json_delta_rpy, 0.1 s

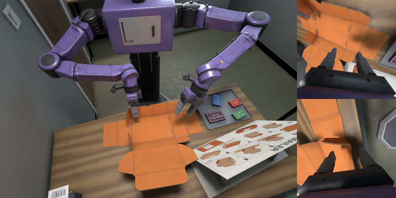R 429 -56 896, 37 4 -93, -92 -10 -37, 70. L 490 179 961, 26 -37 -89, -11 91 -41, 60. Base. Camera 839 37 1579, -57 -2 -82, 3 100 -5

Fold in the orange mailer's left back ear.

{"right": {"position": {"x": -0.7, "y": 0.0, "z": 0.3}}}
